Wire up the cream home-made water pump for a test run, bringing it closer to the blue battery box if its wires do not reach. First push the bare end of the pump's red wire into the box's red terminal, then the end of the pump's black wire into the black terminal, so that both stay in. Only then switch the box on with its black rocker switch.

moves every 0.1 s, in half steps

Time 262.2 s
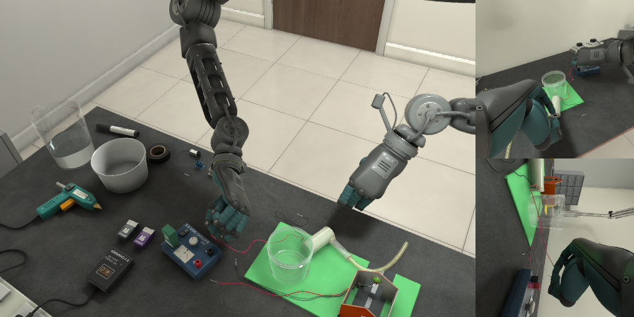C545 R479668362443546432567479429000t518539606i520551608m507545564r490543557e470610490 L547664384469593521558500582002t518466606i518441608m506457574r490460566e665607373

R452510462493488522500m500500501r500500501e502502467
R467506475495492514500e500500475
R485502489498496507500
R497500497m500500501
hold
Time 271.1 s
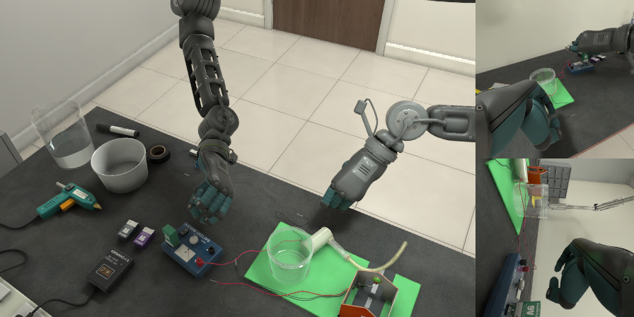C545 R472660369443547433556463426005t518532606i518561608m506543574r490540566e469609501 L539670389469592522559500581002t518466606i518441608m506457574r490460566e658613376

R462476538485528456500 L485516506
R460480540485528456500 L485518508
R460482540485526456500e494484534 L485520506
R460486540487526456500 L486520503
R460488538487528456500 L486518501
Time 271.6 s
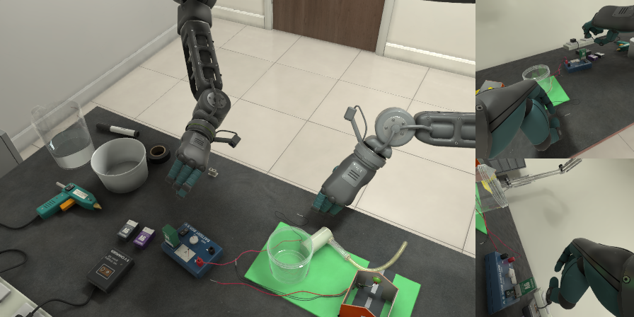C545 R461656381449562440515438423005t518532606i518561608m506543574r490540566e468605511 L535675390469592522559500581002t518466606i518441608m506457574r490460566e653617378

R460492540487528456500 L488520501
R460494540486526458500 L490522500e484504502
R460496538486526460500 L491520498498500499500
R463498536489524462500 L491518496
R474502527491518471500 L493514498
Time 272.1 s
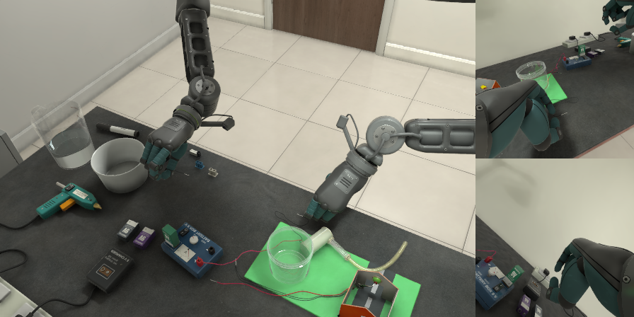C545 R452654391462573443471432433005t518532606i518561608m506543574r490540566e469601519 L533681390469593521559501581002t518466606i518441608m506457574r490460566e650618379

R482502519493512481500 L498510499
R492502508498506490500
L501502498
hold
hold
L500500500
